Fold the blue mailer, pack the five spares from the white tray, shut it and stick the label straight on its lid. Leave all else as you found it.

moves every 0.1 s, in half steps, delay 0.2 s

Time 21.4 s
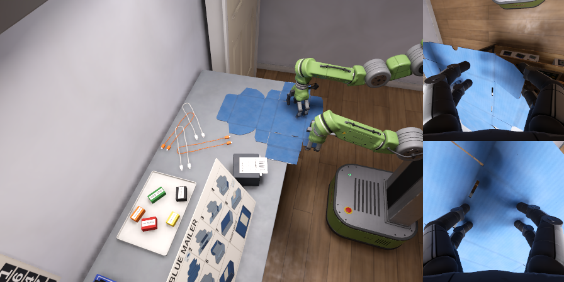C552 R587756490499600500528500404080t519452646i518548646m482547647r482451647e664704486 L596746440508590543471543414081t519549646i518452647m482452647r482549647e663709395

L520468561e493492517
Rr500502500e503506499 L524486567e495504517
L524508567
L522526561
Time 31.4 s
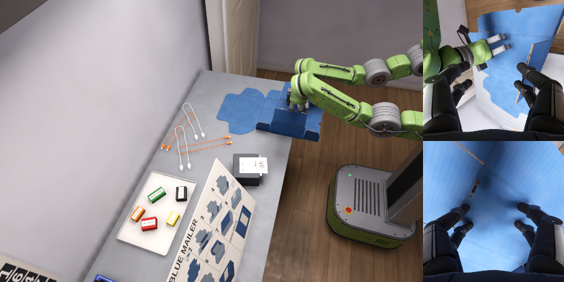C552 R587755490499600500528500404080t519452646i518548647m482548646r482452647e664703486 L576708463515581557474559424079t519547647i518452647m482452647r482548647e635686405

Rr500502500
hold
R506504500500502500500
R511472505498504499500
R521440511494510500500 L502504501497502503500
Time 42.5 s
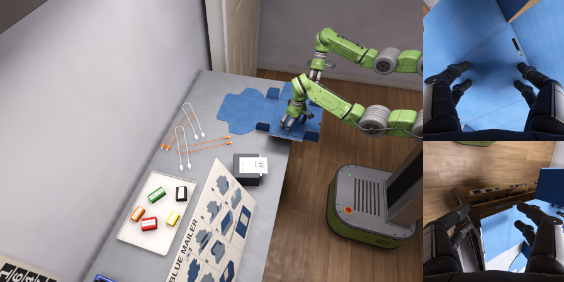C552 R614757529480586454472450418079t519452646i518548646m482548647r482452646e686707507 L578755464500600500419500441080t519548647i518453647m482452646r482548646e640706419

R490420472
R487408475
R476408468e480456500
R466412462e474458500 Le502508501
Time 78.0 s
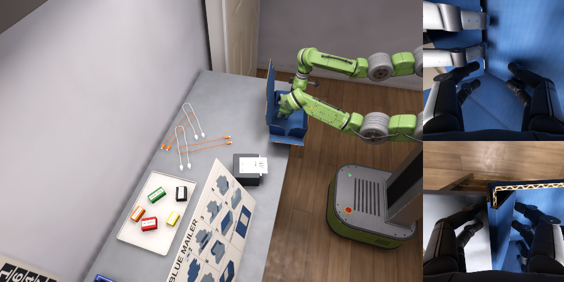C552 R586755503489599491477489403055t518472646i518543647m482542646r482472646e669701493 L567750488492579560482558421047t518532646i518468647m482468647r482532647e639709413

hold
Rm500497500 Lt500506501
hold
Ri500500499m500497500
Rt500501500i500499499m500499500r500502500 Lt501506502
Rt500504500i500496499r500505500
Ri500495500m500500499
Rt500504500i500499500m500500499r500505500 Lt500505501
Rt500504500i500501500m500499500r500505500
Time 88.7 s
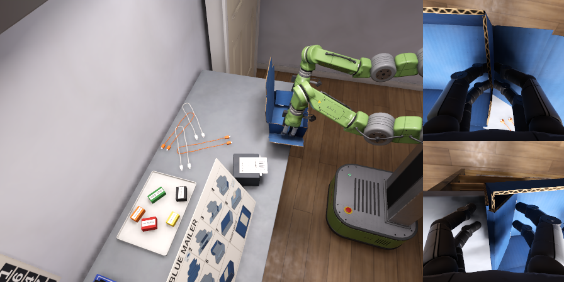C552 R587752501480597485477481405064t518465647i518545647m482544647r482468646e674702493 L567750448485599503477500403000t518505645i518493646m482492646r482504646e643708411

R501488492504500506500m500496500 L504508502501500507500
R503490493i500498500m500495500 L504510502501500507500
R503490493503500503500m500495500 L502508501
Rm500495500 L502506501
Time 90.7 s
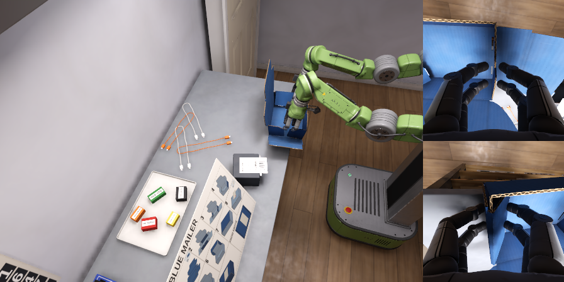C552 R587750501476596488477482404033t519480645i518529646m482525646r482481645e676704492 L568735448485599503477500403026t518521646i518480646m482479647r482520646e641701412

Rt500511496i500480494m500479493r500517494
Rt500512496i500479494m500478492r500518493
Rt500510496i500481494m500480493r500516494
Rt500509497i500483495m500481494r500515495 L502498501
Rt500508497i500484495m500482494r500513495
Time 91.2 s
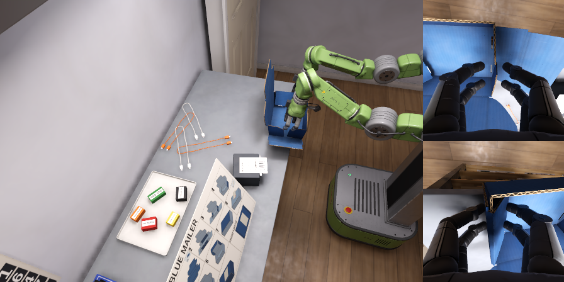C552 R587750501476596488477483404032t519481645i518528646m482525646r482481645e676704492 L568735448486599503477499403030t518523646i518477646m482477646r482523646e641700412

Ri500485496m500483495r500513496 L504498502
Rt500507498r500512496
L502500501
hold
L501498498500506500500t500503500i500497500m500497500r500503500
L500496496497532497500t500509500i500491500m500491500r500509500
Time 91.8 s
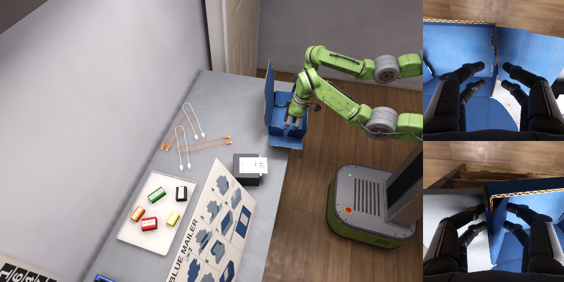C552 R587750501476596488477482404032t519480645i518528646m482525646r482481645e676704492 L568735448486599503477499403030t518523646i518477646m482477646r482523646e641700412

L499496491495562496500t500514500i500486500m500486500r500514500
L499494491493578495500t500517500i500483500m500482500r500517500
Ri500486496m500484495 L499494491493580497500t500518500i500482500m500481500r500519500
L499494491493578497500t500518500i500481500m500481500r500519500
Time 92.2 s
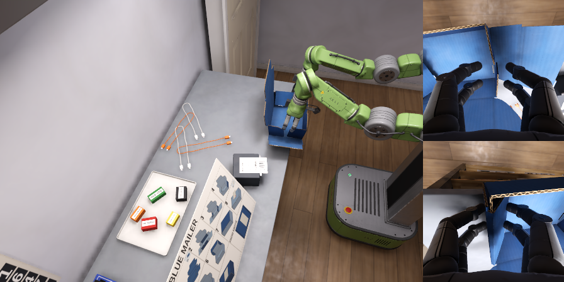C552 R586750501476596488477482404032t519480645i518528646m482525646r482481645e676704492 L568734447489599504448498414050t518533646i518468647m482468647r482532646e639700412

L499494491495578496500t500513500i500486500m500486500r500514500e487486501
Re500506500 L499494491493580495500e489476500
Re497510501 L499494491493580497500e491470501
L501496492493580497500
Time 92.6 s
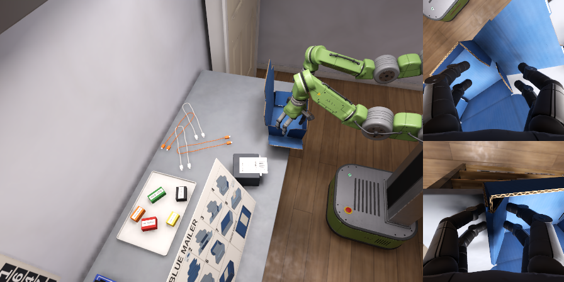C552 R586750501476596488477483404032t519480645i518528646m482525646r482481645e676704492 L568733445495600504409497458089t518553647i518448647m482447647r482552647e636697411

L499494493495576496500
L495502496495556496500
L492510499496534498500
L495510502
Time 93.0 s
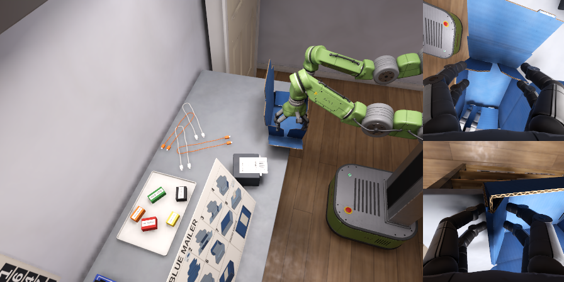C552 R587750501476596488477483404032t519480645i518528646m482525646r482481645e676704492 L567733443499600502401499513092t518554647i518446647m482446647r482554647e634694412

L498502499500504500500
hold
Rt500507498m500485495r500511496 L503498499
L502500501
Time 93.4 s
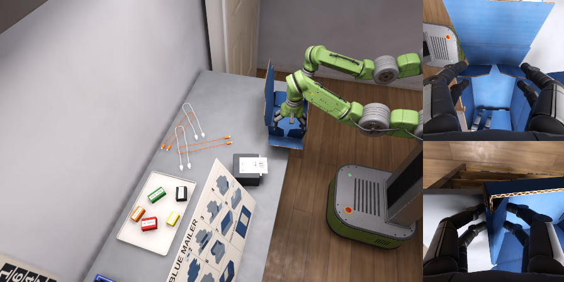C552 R586750501476596488477483404032t519480645i518528646m482525646r482481645e676704492 L566734443500600500403500523092t518554647i518446647m482446647r482554647e633695412

L498508499
L494516498
L496520498
L500516500
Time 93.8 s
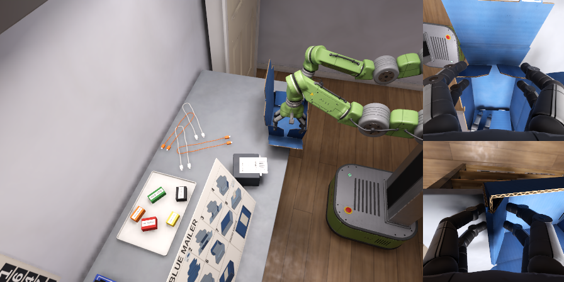C552 R586750501476596488477483404032t519480645i518528646m482525646r482481645e676704492 L566736443500600500403500523092t518554647i518446647m482446647r482554647e633696412

L503508499
hold
hold
L503506499t500495500i500502500m500503500r500497500
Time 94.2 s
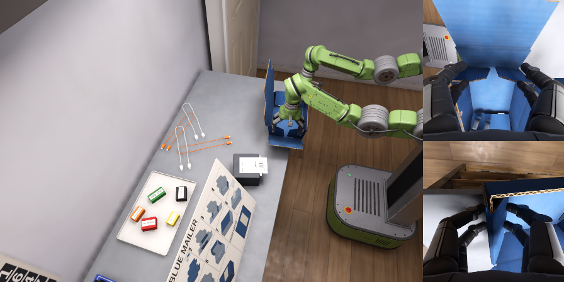C552 R587750501476596488477483404032t519480645i518528646m482525646r482481645e676704492 L565738443500600501403500523092t518554647i518446647m482445647r482554647e632697412

L502508501t500492500i500508500m500509500r500492500
L504510502t500494500i500511500m500512500r500489500
L504512500i500505500r500494501
Lt500495500i500505500m500507501r500494501
L503514499t500501500m500507501r500494501
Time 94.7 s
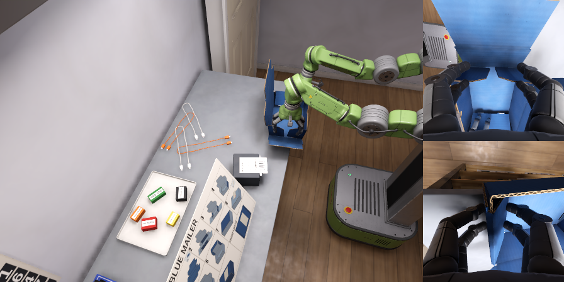C552 R587750501476596488477483404032t519480645i518528646m482525646r482481645e676704492 L565738443500600501403500523077t518548647i518454647m482447646r482552646e632697412

L503516499t501500500m500507501
L505518498t501500500
L505518498t500498500r500494500
Lt499497500m500506501
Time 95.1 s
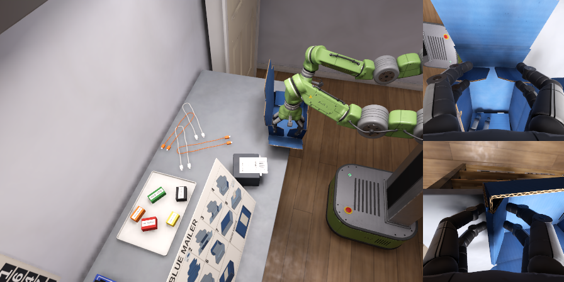C552 R587750501476596488477483404032t519480645i518528646m482525646r482481645e676704492 L565738443499600502403499523074t519547647i518457647m482450646r482551646e632697412

Lm500506501r500494501
Lt500498500r500493501
Li500505500m500505500
Lt500492499i500515498m500515499r500482500
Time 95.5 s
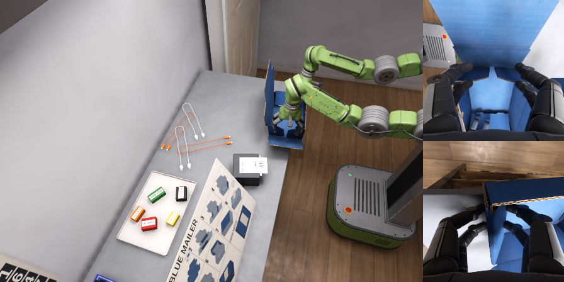C552 R587750501476596488477483404032t519480645i518528646m482525646r482481645e676704492 L564738444498600502403498523071t518544647i518457647m482454646r482551645e633698412

Rt500506498r500510497 Lt500485498i500525496m500525497r500472498
L505510498498500499500t500475495i500536490m500538491r500456492
L508506497497500501500t500474493i500531489m500536488r500453489
R501502498499502502500t500509498m500484495r500511497 L507504499t500509502i500482504m500486503r500503503
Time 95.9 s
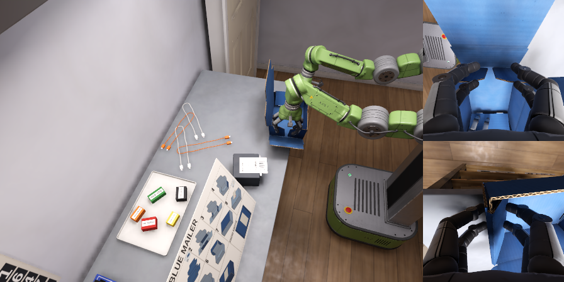C552 R587750501476596488477483404031t518479645i518526645m482525646r482482645e676704492 L564738444497600502403497523034t518529645i518480643m482476644r482535644e633699412

Rt500510497i500487496m500483494r500512496 Lr500522506
Rm500484495r500513496 L503498499i500470508
L505502498i500487501r500515502
Rt500508497i500487496m500486495r500512496 Lm500490501r500512501
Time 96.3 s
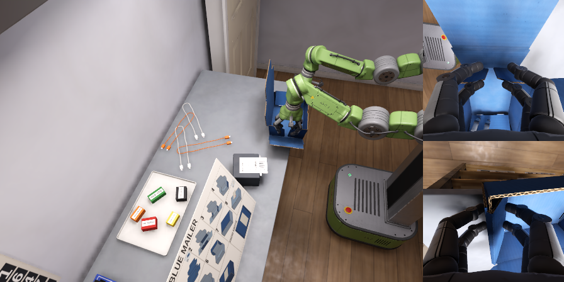C552 R587750501475596488477482404031t518480645i518527645m482524645r482481645e676705492 L565738443497600501403497523054t518536647i518466647m482470646r482529645e634699412

L505508498499500497500m500489501r500512502
Rt500507498i500488497m500487496r500510497 Lm500488501r500513501
Rm500486496r500511497 L505510498499500497500m500487501r500513501
Ri500488496 L507512499499500497500m500486501r500514501
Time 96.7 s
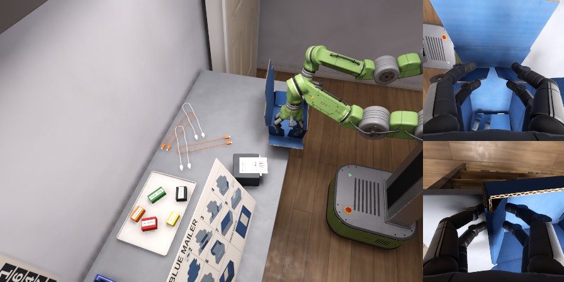C552 R587750501475596488476482404031t518480645i518527645m482524645r482481645e676705492 L565738443498600501403498523060t518538647i518462647m482468646r482533646e634698412

Lm500486501
L505514498497500497500m500485502r500513502
Lm500485502
L505514498m500484502r500512502
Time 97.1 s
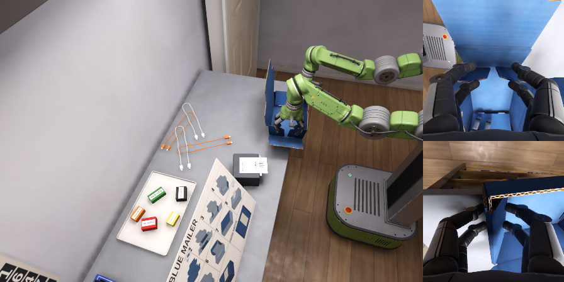C552 R587750501475596488476482404031t518480645i518526645m482524645r482481645e676705492 L566738443499600501403498523060t518538647i518462647m482466645r482537645e634698412

Lr500513502
Lm500484501
Lm500484501
Lm500483501r500513501
hold
Lr500514501
Lm500483501
hold
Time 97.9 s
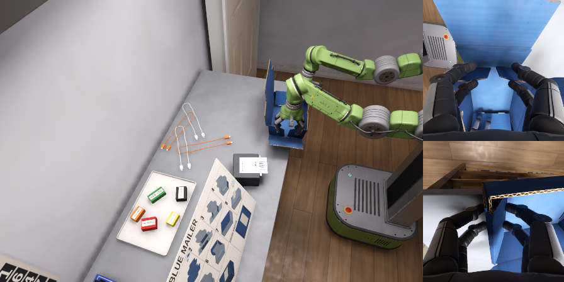C552 R587750501475596489476483404031t518480645i518526645m482523645r482481645e676705492 L566738443499600501403499523060t518538647i518462647m482462646r482537647e633698412

hold
Lr500515501
Lm500484502
Rt500507498i500490497m500488496r500510497 Lm500483502
Rt500503500i500495499m500494499r500505499 L505508498t500506500i500494500m500477500r500522499
R500500496t500499500i500501500m500500501r500500501 L505498498t500510500i500490500m500471498r500527498
Rm500500499r500499500 L500492500497500497500m500473497r500519498
R500502496m500498499e498502499 L493488501497500492500m500486498r500498500e482466507
Rm500498499e498504499 L490486502496500488500m500509501r500489501e472456510
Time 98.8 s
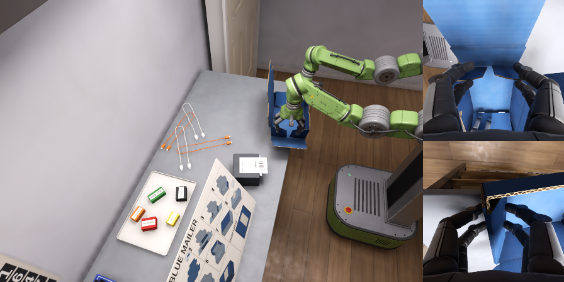C552 R586750500475596488477483404033t518478646i518527645m482526646r482481646e676705492 L566737443500600501403500523073t518545647i518456647m482442647r482558646e633696412

Ri500499500 L488488502496500488500m500517502r500487501
Rt500502500 L493498501498500490500m500516501
Rt500503500m500497500r500501500 L498506499m500509500
R502500496t500503499 L503512499
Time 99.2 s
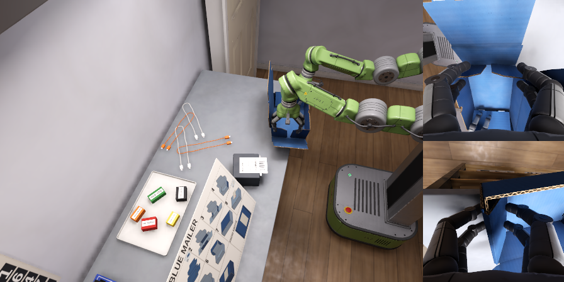C552 R586750500475596488477482404035t518477646i518528645m482526646r482480645e676705492 L564735444509600498403509523079t518548647i518452647m482446647r482550647e627688414

Rm500496500 L503514499
Rt500503499i500498500 L504512500m500501500
Rr500502500 L508512497t500501500i500502500m500503500r500498500
Rt500504499m500496499 L510514498t500497500i500508500m500509500r500492500
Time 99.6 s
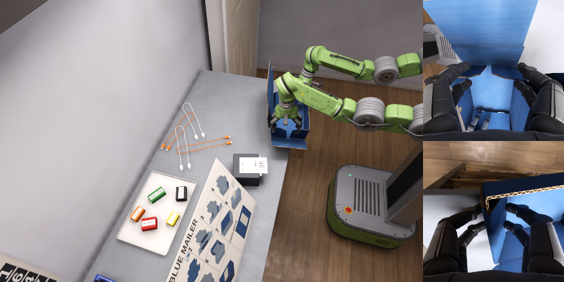C552 R586750500475596488477482404034t518477645i518528645m482526646r482480645e676705492 L563737444509600498403509523080t518548647i518452647m482451646r482547646e627690414

L510514498t500499500i500499500m500501500r500500501
Rm500496499r500502499 L510516496t500500499i500498500m500498500r500499501
Rt500505499m500496499 L513516495t500501500
L513518495t500501500r500497502
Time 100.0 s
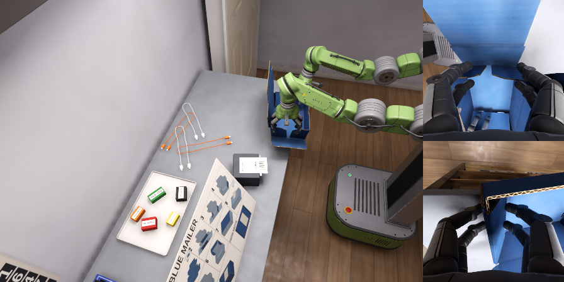C552 R586750500475596488477482404033t518478645i518527645m482525646r482480646e676705492 L564737444508600499403508523075t518547647i518455647m482456647r482549646e628691414

L512520496
L510522496499502497500r500493502
Rm500495499 L510524496499502502500r500492503
L509524495497500501500r500490503
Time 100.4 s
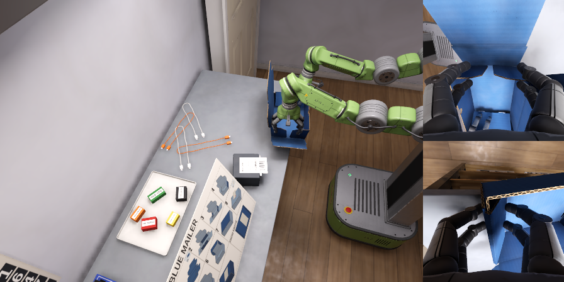C552 R587750500475596488477482404033t518478646i518527645m482525646r482480645e676705492 L565737443506600500403506523079t518548647i518453647m482452646r482553645e630693413

Rt501505498i500498499 L508522497497500497500r500489503
Rr500502499 Lr500488502
Lr500487502
hold
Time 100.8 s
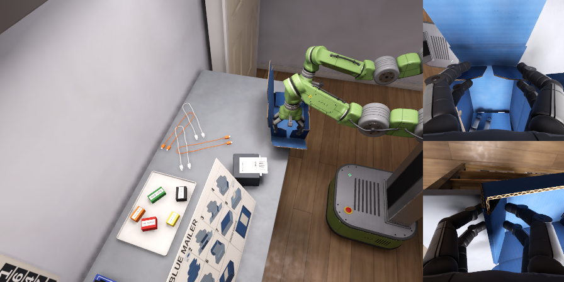C552 R587750500475596488477482404032t519478645i518527645m482525646r482480645e676705492 L565738443502600501403501523079t518548647i518453647m482452646r482553647e632695412

Rt500506499r500502500 Lm500500501r500486501
Rt499506498i500499500 L512522496r500485501
L513522495495500491500r500484501
Rr500503500 L516522494r500483501
L516524494495502491500r500482501
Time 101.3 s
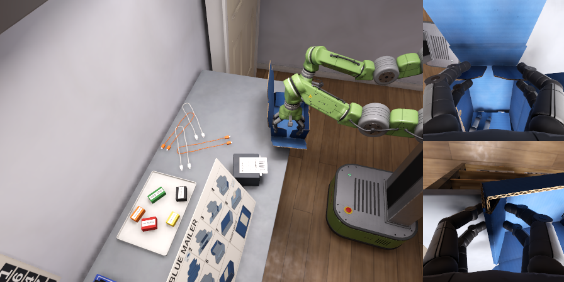C552 R587751500475596488477482404032t518479645i518527645m482524646r482480645e676705492 L566738443502600501403502523079t518548647i518453647m482453647r482553647e632695412

Rm500495499r500502500 L516524494496502490500m500497500
L513522495m500494501r500488500
Rm500495498 L514522493m500492501
Rt500505499i500499500 Lm500491501r500490500
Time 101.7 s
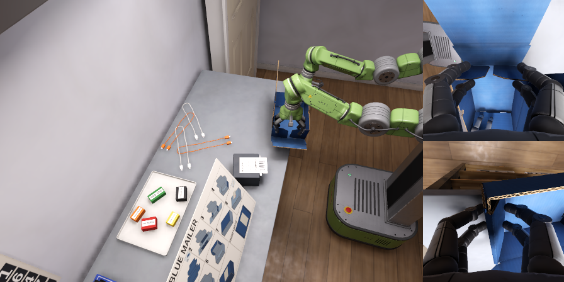C552 R587751500475596488477482404031t518479645i518526645m482524646r482481645e676705492 L567738443504600501403504523079t518548647i518453647m482458646r482545647e632694412

Ri500498500 L513520495496500494500m500488501r500494501
Ri500497500m500496499 Lm500487501r500497501
Rm500497499r500501499 Lm500485500r500500501
Ri500498500 Lm500484500r500503501
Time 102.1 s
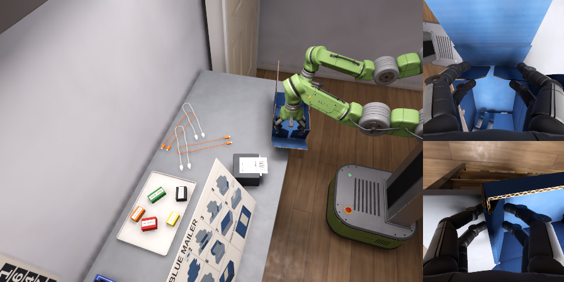C552 R587751500475596488477482404029t518479645i518524645m482523645r482481645e676705492 L568738443506600500403506523079t518548647i518453647m482459646r482538647e632694412

Rr500500499 Lm500483500r500505501
Rt501505499i500498500 Lm500481500r500507501
Rm500498500 Lm500480500r500508501
Ri500498500 Lm500478499r500510501
Lm500487499r500512501
Ri500497500m500499500r500500501 Lm500506500r500512501
